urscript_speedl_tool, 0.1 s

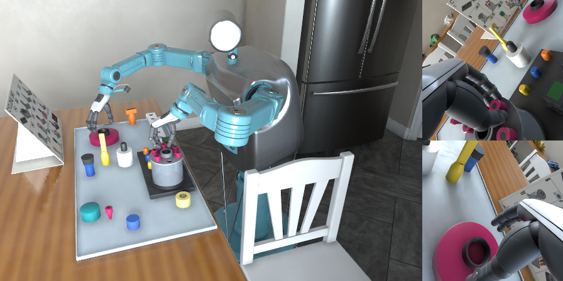R -474 724 1437, 0 100 0, -52 0 -85, 90, tips 15 -6 124, 21 100 125, 4 99 126. L -170 654 1149, -2 100 -2, 100 2 -3, 17, tips 15 -30 124, 21 -61 125, 4 -61 125. Base. Camera 804, 0 49 87, 100 0 0

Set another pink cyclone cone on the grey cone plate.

speedl(in_tool([0.000, 0.000, 0.000, 0.00, 0.00, 0.00]), a=5) # right
rq_move(17) # right
set_thumb([0.000, 0.000, 0.000]) # right
set_index([0.000, 0.000, 0.000]) # right
set_middle([0.000, 0.000, 0.000]) # right
speedl(in_tool([0.000, 0.000, 0.016, 0.00, 0.00, 0.00]), a=5) # left
rq_move(251) # left
set_thumb([0.000, 0.000, 0.000]) # left
set_index([0.000, 0.000, 0.000]) # left
set_middle([0.000, 0.000, 0.000]) # left
set_base([0.000, 0.000, 0.00])
